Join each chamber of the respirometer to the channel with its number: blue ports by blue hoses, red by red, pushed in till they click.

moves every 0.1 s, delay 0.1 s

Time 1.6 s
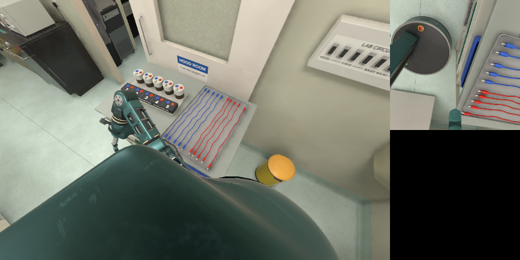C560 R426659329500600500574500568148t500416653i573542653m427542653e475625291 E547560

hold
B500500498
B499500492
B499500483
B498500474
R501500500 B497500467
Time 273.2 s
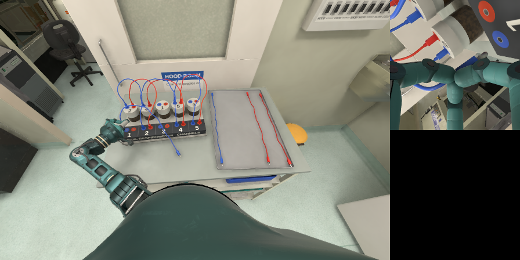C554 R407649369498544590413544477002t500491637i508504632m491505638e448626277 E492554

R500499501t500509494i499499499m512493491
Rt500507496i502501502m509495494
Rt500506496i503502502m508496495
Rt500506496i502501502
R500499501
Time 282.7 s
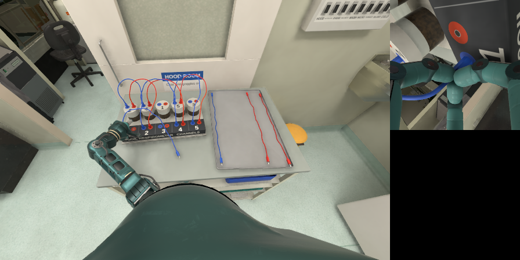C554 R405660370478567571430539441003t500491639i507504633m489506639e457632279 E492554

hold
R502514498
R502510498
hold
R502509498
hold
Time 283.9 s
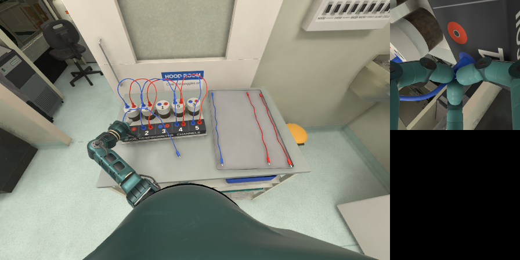C554 R407660369479568570430539440010t500487636i512507634m488507636e458633277 E492554

R506478485t500494500m494503500
R507468478m498501500
R508460473t500501500
R510456472499500499500
R514458474498500498500
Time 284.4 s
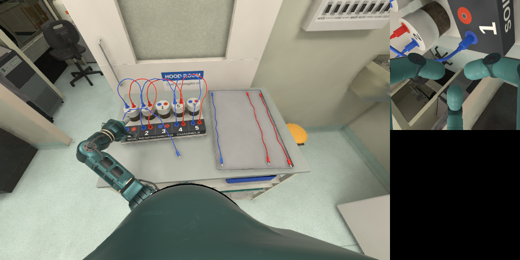C554 R410644358478568570430539440024t500479636i517510636m482510636e460636273 E492554

R525472481492500496500
R536489489486500493500
R541499496484500491500
R541504499483500491500
R541506499483500491500
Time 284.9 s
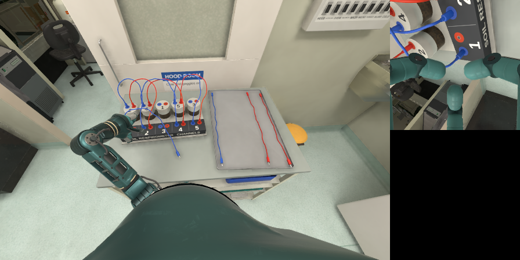C554 R426635350486583554434533432024t500480637i517510636m482510636e461636274 E492554

R540506498483499492500
R539507498483499492500
R539509498483499491500
R538512499483499492500
R535515499483499492500
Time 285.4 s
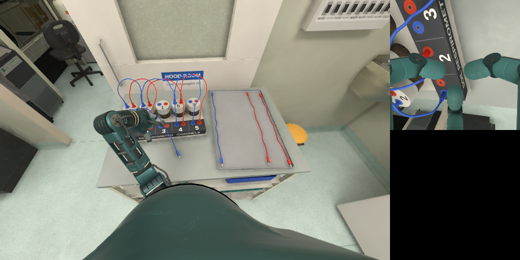C554 R448640348499597525440520423024t500480637i517510636m482510636e467634283 E492554

R533518499483498492500
R530521499483498493500
R528525500483498493500
R525527500483498494500
R522528500482500495500
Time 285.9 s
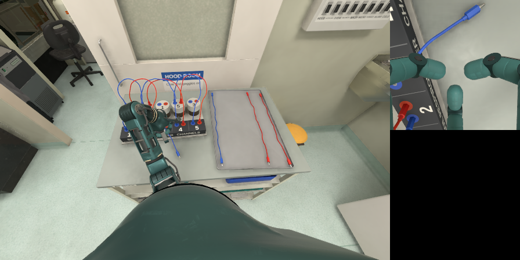C554 R466652347512599493444501417024t500480637i517510636m482510636e474634289 E492554

R520527500483501496500
R515521500486501498500
R510514500490501499500
R505507500495501499500
R502502500
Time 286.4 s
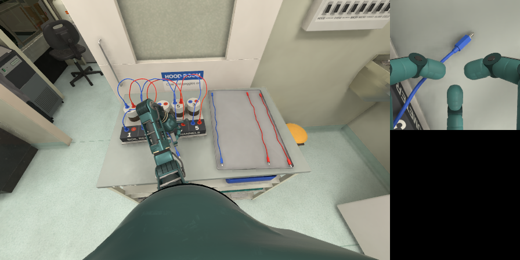C554 R474663346517593467443482420024t500480637i517510636m482510636e478631294 E492554

hold
hold
R502511495500499500500
R504523491500498500500
R505529489500497500500
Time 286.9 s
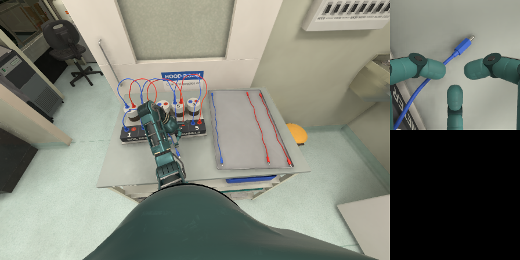C554 R475668344517593467444482420024t500480637i517510636m482510636e479634292 E492554

R504530490
R503526493500499501500
R501519497500499501500
R500510499
hold
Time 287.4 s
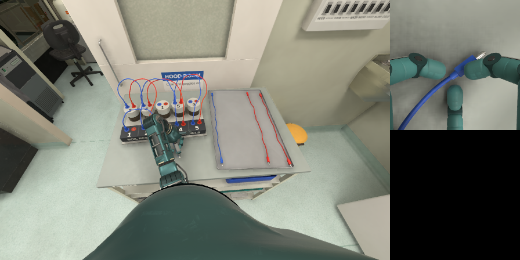C554 R476679341518593467446481418024t500480637i518510636m482510636e481638287 E492554

hold
R500502500
R500503500t500505500i497498501m504498500
R500504500
R500506500m504498500
R500507500t500504500i497498501m504498500
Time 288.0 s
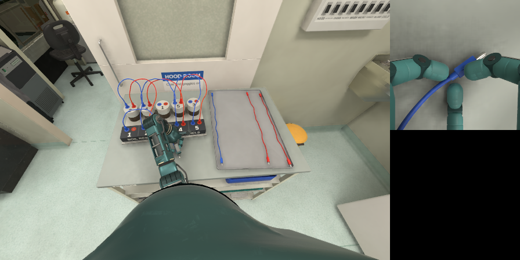C554 R476679342518593467446482418019t500484636i517510635m485509636e481638287 E492554

R500508500t500504500m504498500
R500508501t500504500i500500502m504498500
R499508501t500504500i502501502m504498500
Rt500499500m504498500
Rt500500499i500500502m501499500
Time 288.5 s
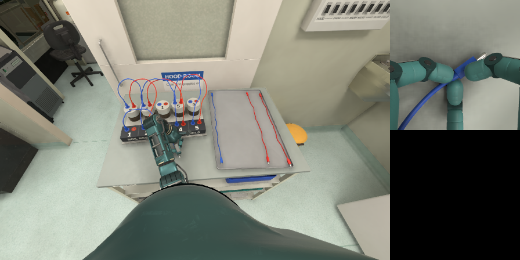C554 R476679342518593468446482418012t500489636i518510634m490506636e481638287 E492554

Rt500502498i497498500m503498497
hold
R500507500m503498498
hold
hold
R500505500
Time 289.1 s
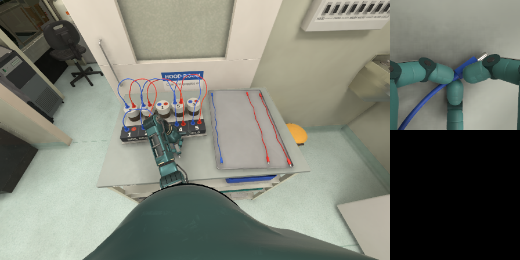C554 R476680342517593468446482418010t500489635i516509632m491505635e481638287 E492554

R500501500
R500496500
R500491500i500500502
R500485500
R500482500i499500501
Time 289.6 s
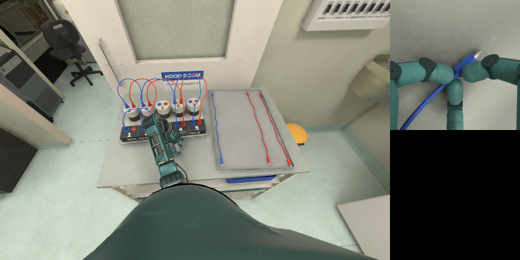C554 R476677341517593467446481418010t500489635i515509634m491505635e481638286 E492554

R500481500t500503499i499499500m504498498
R500481500
R500485500
R500493500t500503498i499499500
Rm505497497
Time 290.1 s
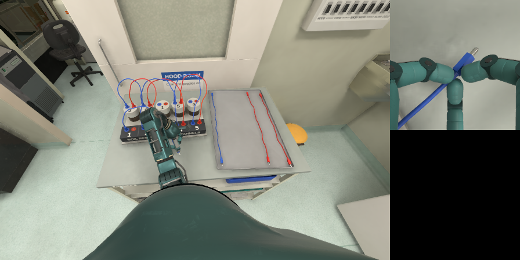C554 R476668341517593468446482418009t500489636i514508634m491505636e480636289 E492554

hold
R500500500t500504498
R499496499502500499500
R497490498506499499500
R495482497511497498500
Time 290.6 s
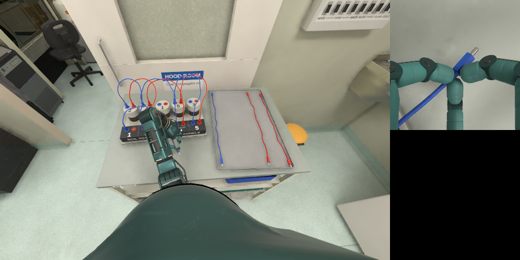C554 R476667341518594470446484417008t500490636i514508634m491505636e480636289 E492554

R494474495515496498500
R492467494517497498500
R491464494517498499500t500505497i498499499m506496496
R491461495517499499500t500506497i497498499m507496495
R490458495518499500500t500506496i496498498m508495494
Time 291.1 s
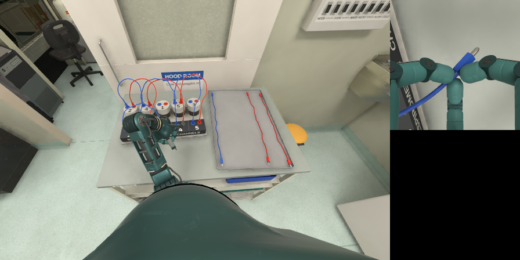C554 R472650339522598500450511414007t500490636i513507634m491505636e477639282 E492554

R489455496518500501500t500507496i496498498m509495493
R488452500517502503500t500508495i496498498m511494492
R488451507515503504500t500509495i497498498
R488452516513504506500t500509494m512493491
R488456524512505507500i498499499
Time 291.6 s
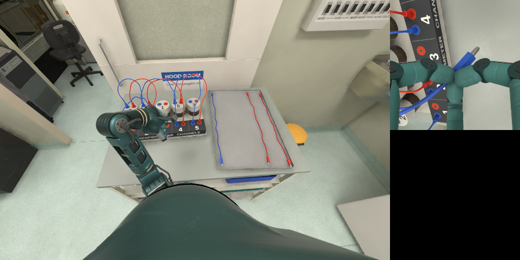C554 R466625341518594530447535423003t500490637i508504631m491505637e468635284 E492554

R489459530511505507500
R490461533510505507500t500507495i501501501m509495493
R490463536510505507500t500506497i504502503m507496496
R490467539511505507500
R490473543512504507500i502501502m507496495
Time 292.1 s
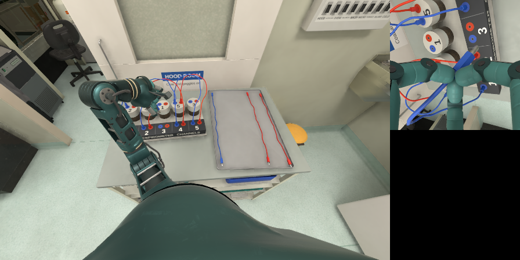C554 R459601361509587548434541438004t500490637i510506633m491505638e459618299 E492554

R490485546511504508500t500507496i499499500m509495494
R491498549511504508500t500508495i497498498m510494493
R491510549510504508500t500509494m511494491
R492520548510503508500t500510493i496498497m512493490
R492528544510503508500t500511492i496498497m513492489
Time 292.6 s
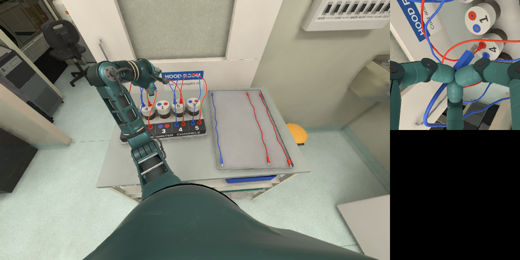C554 R454601388501577564423542451002t500491638i508504632m491505638e462614305 E492554

R492535539509503508500t500511493i497498498
R493541533508503508500
R493547526508503508500
R493551520508502508500
R494552515508502508500
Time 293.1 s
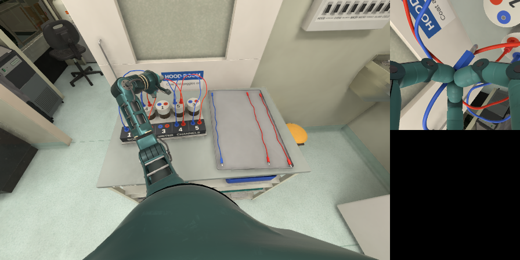C554 R450623405495567574415536461002t500491638i507504632m491505638e467619303 E492554

R494547510506501507500
R495537507505501506500
R498524504
R499511501501500501500t500509494i500500501m511494492
Rt500507496i503501502m508495494
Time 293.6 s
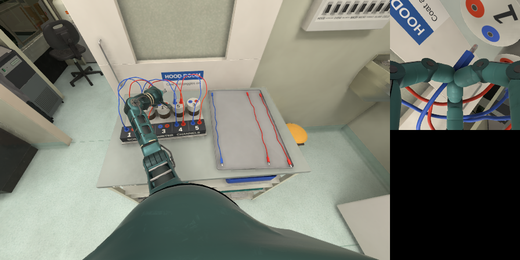C554 R448639409491560579412532465002t500491638i507504632m492505638e469623300 E492554

hold
hold
hold
hold
R501503499500502503500
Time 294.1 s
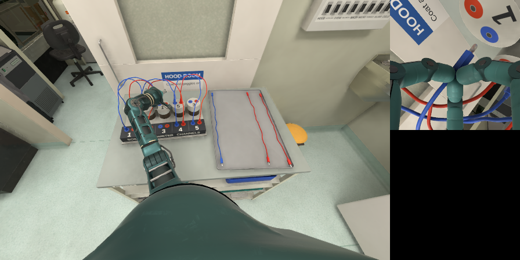C554 R448639409491560579412532465004t500491638i510506634m491505639e469623300 E492554

R502507498501504506500
R502509498501504507500
R501507498500504506500
R500507499500503504500
R499506499
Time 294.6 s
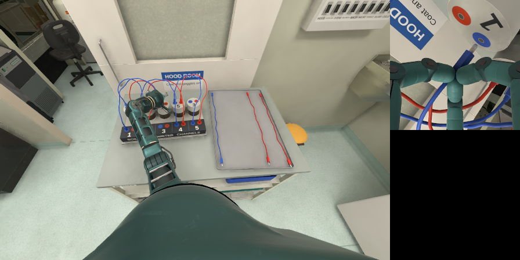C554 R448643408490559580407523471004t500491638i510506634m491505639e469624299 E492554

R500505500
R500505500
R500505500
R500505500
R500506500499500500500
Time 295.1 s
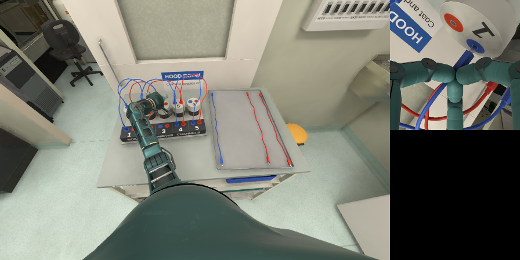C554 R448645408490558581407523472004t500491638i510506634m491505639e469624299 E492554

R501508500498500499500i499500499
R501509500496500499500t500508495i498499499m510494493
R500510500494499499500t500509494i497498498m511494492
R500512500493500499500t500510493i497498498m512493491
R501512501493500499500t500511493i497498498m513492490
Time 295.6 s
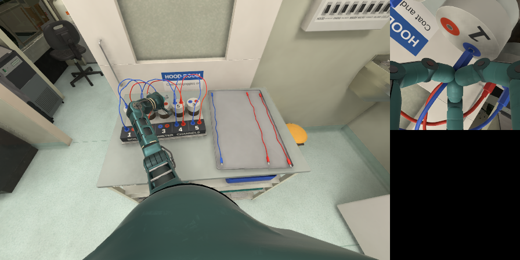C554 R448647408490562578407522470002t500491638i508504633m491505639e469623301 E492554

R501513500493500499500t500511492i496498497m514492488
R501515500493500499500
R500517500m514492489
R500518500495500499500
R500519499
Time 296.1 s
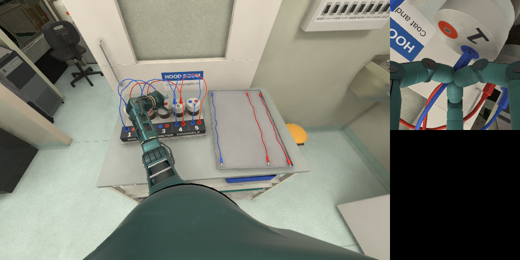C554 R448648409490567574407520469002t500491638i507504632m491505638e468621304 E492554

R500520500
R500520499
R501518499
R501515499
R501511498
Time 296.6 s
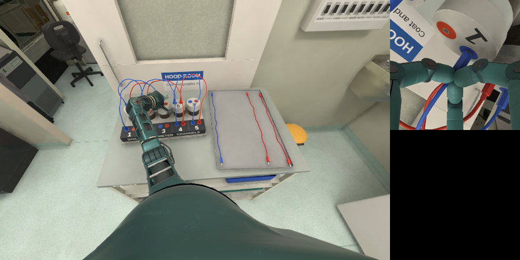C554 R448648409490567573407520469002t500491638i507504632m491505638e468620304 E492554

R501510498
hold
hold
R500514500496500499500
R500517501493500498500
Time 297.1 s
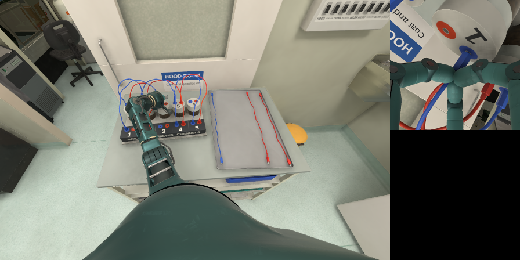C554 R448648409490569572407520469002t500491638i507504632m491505638e468620304 E492554

R500519501
R500522501
R500523500
R501520499
hold
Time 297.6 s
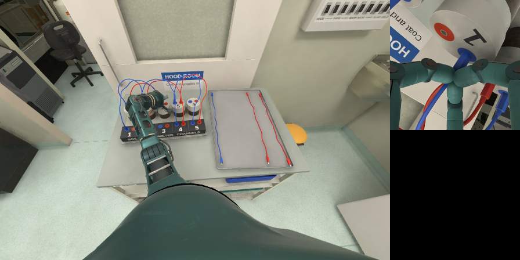C554 R448649410491570570407520468002t500491637i507504632m490506637e467618306 E492554

R501519498496500499500
R501514498
R501508498
R502507498
hold
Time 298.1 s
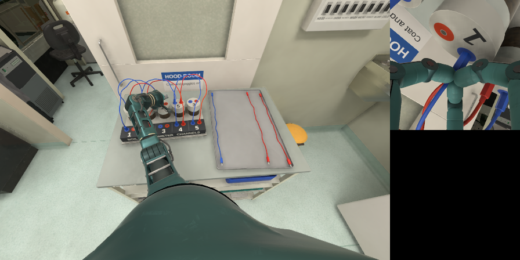C554 R448649408491572569407520468002t500491638i507504632m491505638e467618305 E492554

hold
R501504499499500500500
R500501500500500501500t500506495i501500500m509495493
R500500500t500496497i506504502m499500496
R500497498500500500500t500489499i510506504m492504498
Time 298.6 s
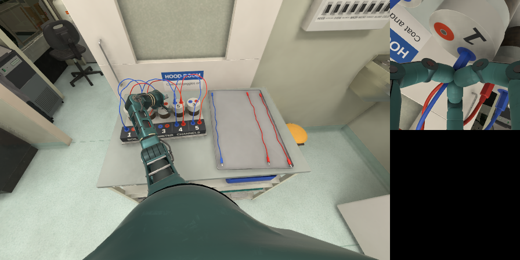C554 R448648408490572569407519468004t500490637i508505632m491505637e468618304 E492554

R502488492t500488500m491505499
R503476484t500492501m491505501
R504466476497500500500i503502501m496502501
R504458471494500499500
R505456469489500498500
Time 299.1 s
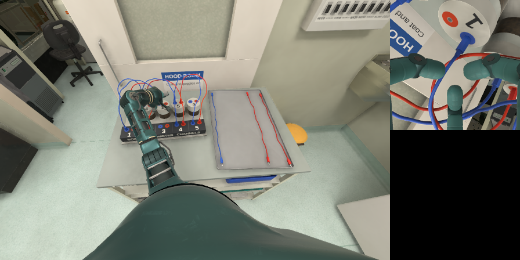C554 R449637400491574567407518467025t500479637i517510636m482511637e468621302 E492554

R505456468484500498500
R506460464484499498500m501500500
R507466459487499497500
R507480452495499497500
R507492447502499497500
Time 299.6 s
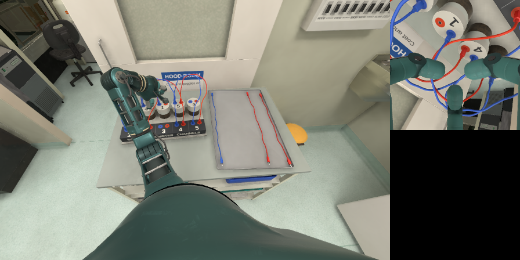C554 R453617380493587549408514463025t500479637i518510636m482510637e464615305 E492554

R511500446505498497500
R518503450505498496500
R533506465500499494500
R547507482496500493500
R554508492494500493500
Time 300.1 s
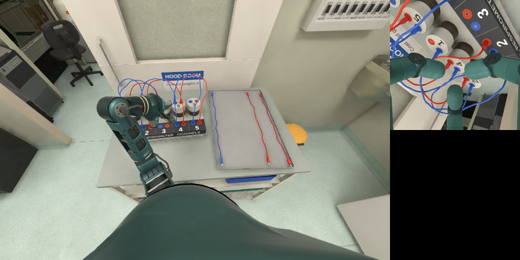C554 R467618356499585553411524460025t500479637i518510636m482510637e469631292 E492554

R555509494493500493500
R554508494492501494500
R554508494492501494500
R554508494492501494500
R554508494491501495500
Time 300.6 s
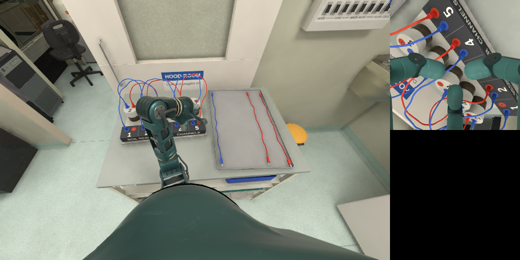C554 R494622352508591541414527457025t500479637i518510636m482510637e481634293 E492554

R554508495490501496500
R554508495490501496500
R554508494490501497500
R554507494489501498500
R554508494488501499500
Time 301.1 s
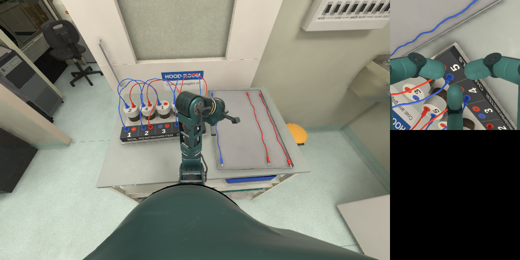C554 R523627348514596523415524454025t500479637i518510636m482510637e498634295 E492554

R554509495488502500500
R554509495488502501500
R553511495488501502500
R552515495488500503500
R551520495487500503500
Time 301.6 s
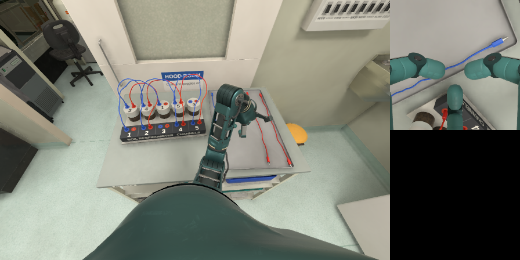C554 R553632344512599500413510451025t500479637i518510636m482510637e515630298 E492554

R549525495488500503500
R546529496488500503500
R544533496489500503500
R542535496490500503500
R542536496490499503500
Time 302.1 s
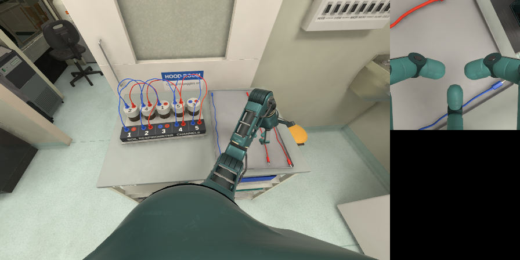C554 R578647341504597476413492451025t500479637i518510636m482510637e530625298 E492554

R540535497491499503500
R532529498493499502500
R523521499495498501500
R512511500
R503504500
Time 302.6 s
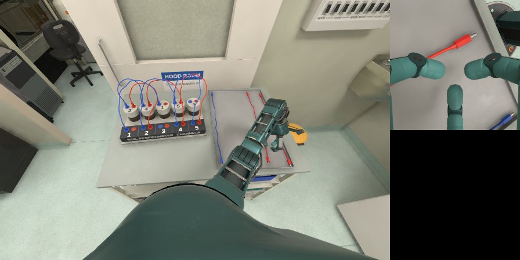C554 R595663338500593462415480451025t500479637i518510636m482510637e541615300 E492554

hold
hold
hold
hold
R501510495500504500500
